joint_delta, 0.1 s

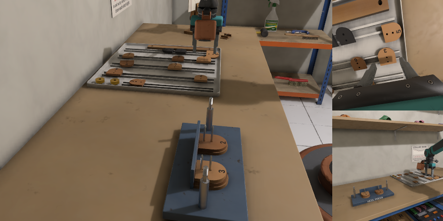R joints 15 3 107 0 70 -107, 651 -163 855, 0 0 -100, -100 -3 0, 64. Camera 589 958 1213, 16 -86 -48, -98 -18 1

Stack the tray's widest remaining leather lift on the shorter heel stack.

R498499501500500502500
